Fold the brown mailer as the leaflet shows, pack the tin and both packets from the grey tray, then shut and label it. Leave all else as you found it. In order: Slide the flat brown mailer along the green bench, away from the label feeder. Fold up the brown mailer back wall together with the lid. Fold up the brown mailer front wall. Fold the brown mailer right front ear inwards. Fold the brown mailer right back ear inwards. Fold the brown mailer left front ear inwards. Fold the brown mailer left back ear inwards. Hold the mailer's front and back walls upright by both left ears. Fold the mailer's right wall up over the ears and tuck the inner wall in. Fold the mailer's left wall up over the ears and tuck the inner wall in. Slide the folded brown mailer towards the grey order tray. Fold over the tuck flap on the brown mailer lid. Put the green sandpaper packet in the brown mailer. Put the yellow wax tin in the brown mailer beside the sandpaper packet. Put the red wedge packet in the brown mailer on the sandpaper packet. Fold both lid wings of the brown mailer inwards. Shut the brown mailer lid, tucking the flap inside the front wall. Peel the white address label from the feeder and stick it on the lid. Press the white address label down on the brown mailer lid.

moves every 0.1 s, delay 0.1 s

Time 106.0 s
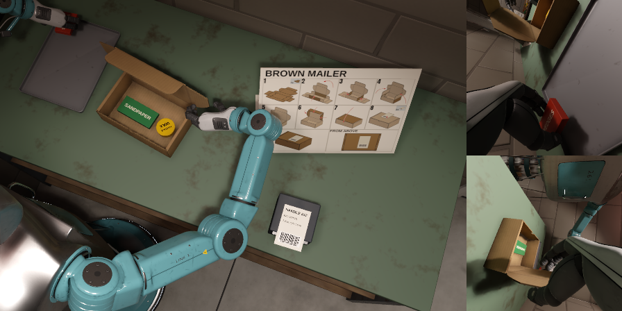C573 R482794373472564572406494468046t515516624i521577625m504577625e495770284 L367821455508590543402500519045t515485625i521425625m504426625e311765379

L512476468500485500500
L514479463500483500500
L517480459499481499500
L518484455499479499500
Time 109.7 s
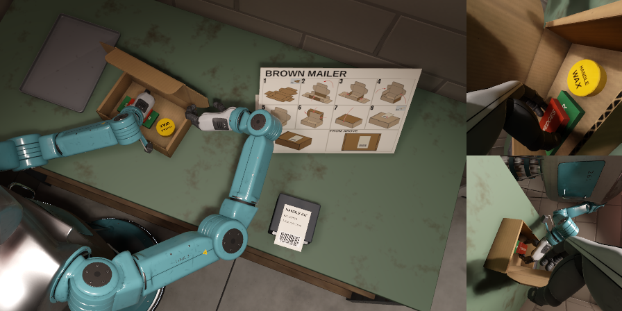C573 R482794373472564572406494468046t515516624i521577625m504577625e495770284 L428830386462590522451501413044t515485624i521425626m504427624e364797340

hold
Li499507499m500500501
Lt500495500i500503500
Lt500501500i501500500m501500500
Li500499500m500499500
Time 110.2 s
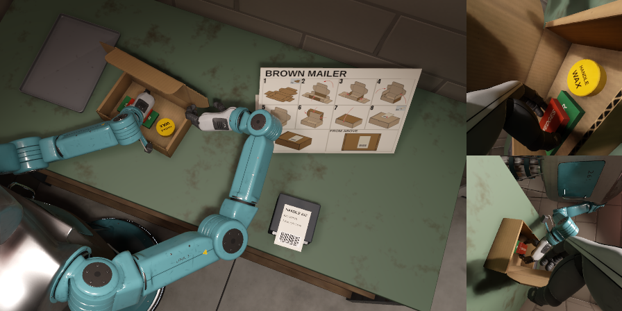C573 R482794373472564572406494468046t515516624i521577625m504577625e495770284 L428830386462590522451501413045t515485624i521424626m504427624e364798339

Lt500501500i500498500m500498500
Lt500502500i500498500m500496501
Lt500503500i500497500m500495501
Lt500506500i500493500m500489501
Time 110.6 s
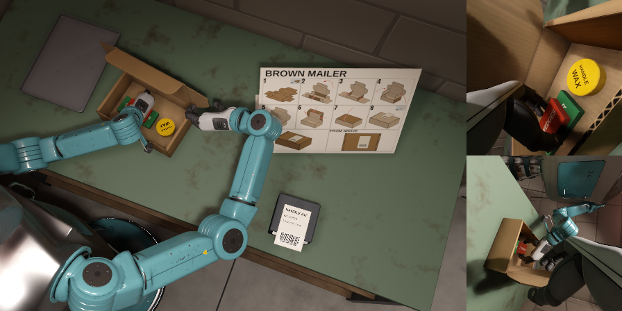C573 R482794373472564572406494468046t515516624i521577625m504577625e495770284 L428830386462590522451501413049t515488624i521422626m504425624e364798339

Lt500504500m500489501
Lt500501500m500493501
Lm500499501
L500489500m500501500
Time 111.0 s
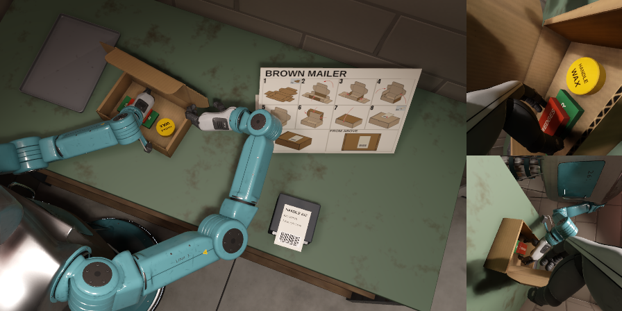C573 R482794373472564572406494468046t515516624i521577625m504577625e495770284 L428831386462590522451500413061t515491624i521416626m504414625e364798339

L500472500e502492515
L500459500e502484527
L500453500e503478533
L497460500501505500500e496481532
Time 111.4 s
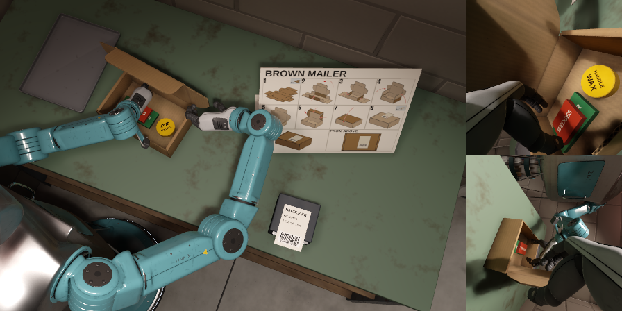C573 R482794373472564572405494468046t515516624i521577625m504577625e495770284 L428818386462590522451501413060t515491624i521416626m504416625e364795344

L493474501502512500500e484491525
L487485502504520500500e470502520
L482490502506528500500m500501500
L480493502507533500500t500498500
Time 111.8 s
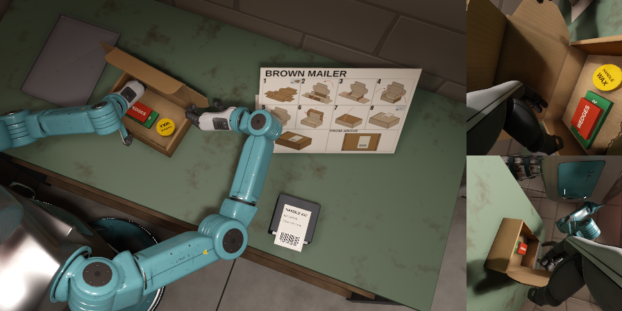C573 R482794373471564572406494468046t515516624i521577625m504577625e495770284 L424808387468589534433505426060t515491624i521416626m504416625e358790355

L479495503508534500500t500494500i500503500m500502500
L479496504508534500500t500498500i500502500m500502500
L479497504508534500500t500497500
L479496505508534499500t500501500
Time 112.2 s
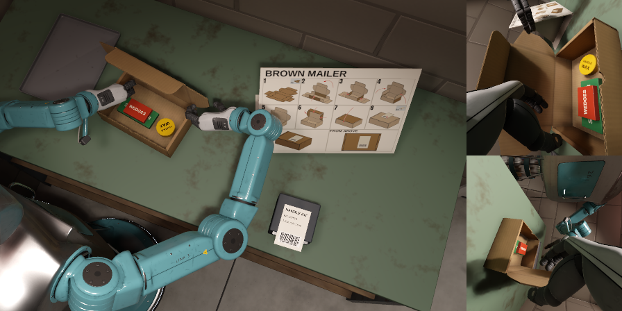C573 R482794373471564572406494468046t515516624i521577625m504577625e495770284 L417805389491583555406511468055t516487624i521418626m504418625e334792363

L479496506508534499500
L480495507507534500500t500499500i500501500m500501500
L482494509507533500500t500494500i500503500m500502500
L485493512506531500500t500499500i500501500m500501500
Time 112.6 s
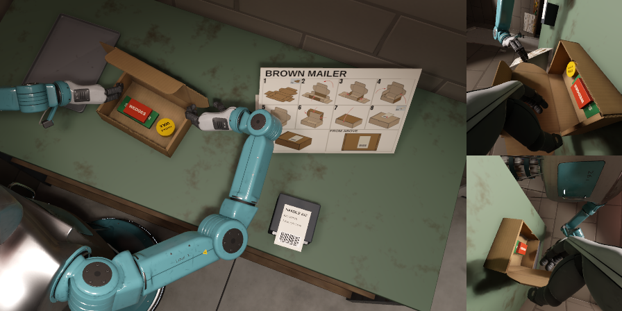C573 R482794373471564572406494468046t515516624i521577625m504577625e495770284 L409803391521576561402512518054t516487624i521418626m504418625e308782368

L488494514505528500500t500495500i500503500m500503500e472453514
L490494516505525499500t500502500i500501500m500501500e482454514
L491494519505522499500e490464510
L492494520505521500500
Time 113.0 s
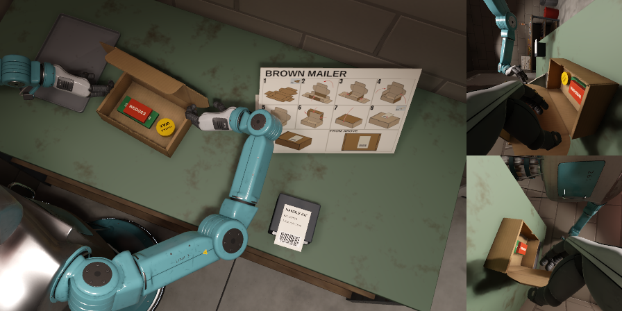C573 R482794373472564572405494468046t515516624i521577625m504577625e495770284 L405800396544571554417509556049t516484624i521420626m504421625e295764373

L494494520505522500500t499500500i500501500
L494494523506527500500t500495500i500503500m500502500e514514502
L494493528507532500500t500498500i500502500e526518506
L494493531507535499500t500497500i500503500
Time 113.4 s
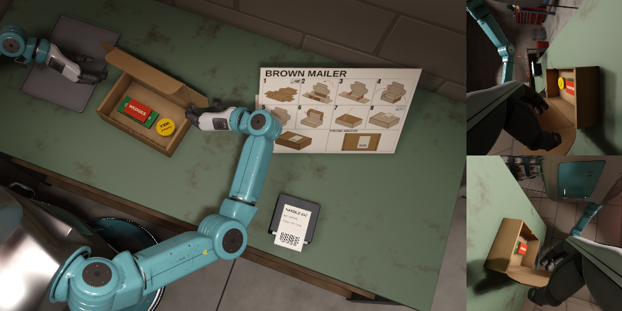C573 R482794373472564572406494468046t515516624i521577625m504577625e495770284 L402797406561567541442503581047t515483625i521422626m504421625e296761375

L496492531508534499500t500501500i500500499
L499493519505522499500
L500497507502509500500i500499500
hold
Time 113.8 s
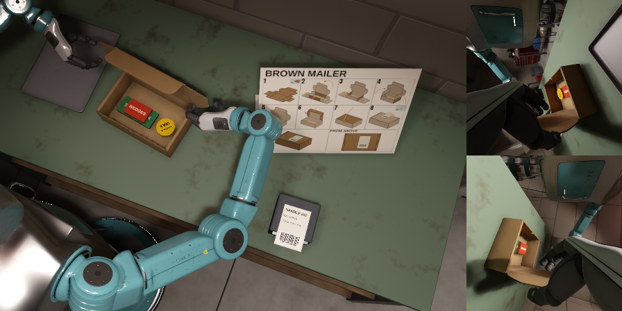C573 R482794373472564572405494468046t515516624i521577625m504577625e495770284 L401794415575563520477497597046t515483625i521423625m504422625e312762380

hold
hold
hold
Le503510496
Le507518494
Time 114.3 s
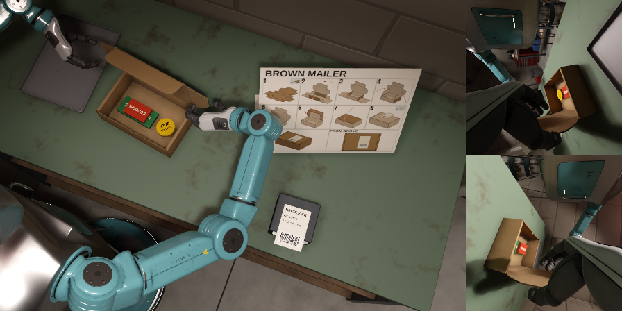C573 R482794373472564572406494468046t515516624i521577625m504577625e495770284 L401794415575564520477497597047t515484625i521422626m504422625e313762381

Le510521493
L501500500e511520492
Le513519492
Le515518492
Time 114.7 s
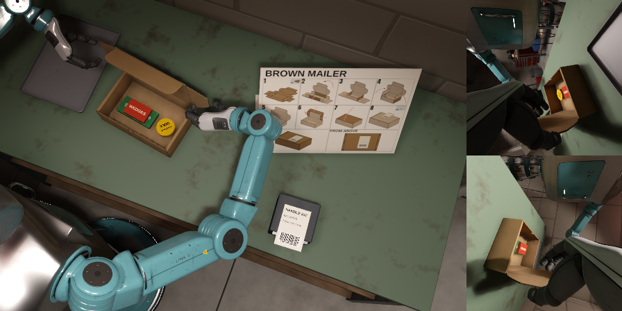C573 R482794373472564572406494468046t515516624i521577625m504577625e495770284 L401794415575564520477496597047t515484625i521422626m504422625e317770378

L500500500e516517492
Le518516492
Le520515491
Le518513492
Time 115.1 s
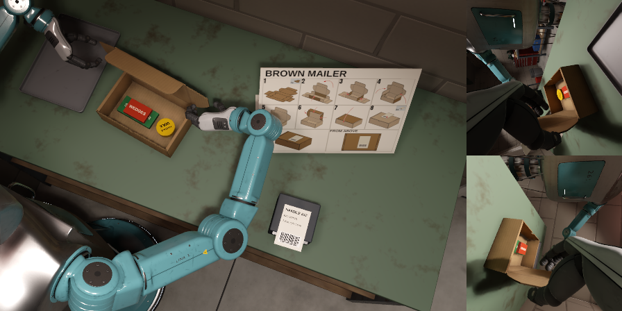C573 R482794373472564572405494468046t515516624i521577625m504577625e495770284 L401794415575564520477496597047t515484625i521422626m504422625e324777375

hold
hold
hold
L500500500
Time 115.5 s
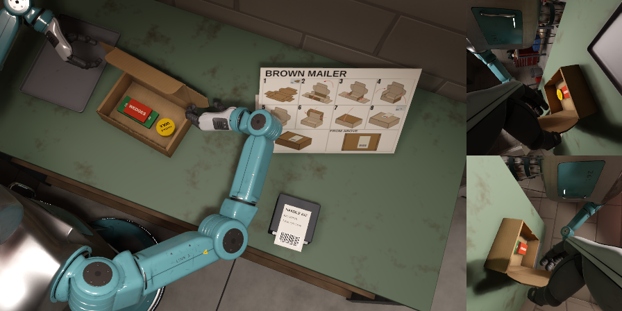C573 R482794373472564572405494468046t515516624i521577625m504577625e495770284 L401794415574564520477496597047t515484625i521422626m504422625e328780373

hold
R500501501 L501500501
R501504510501500496500 L508502509
R501507520503501492500 L518504517499500500500
R492506521502502494500 L527504510
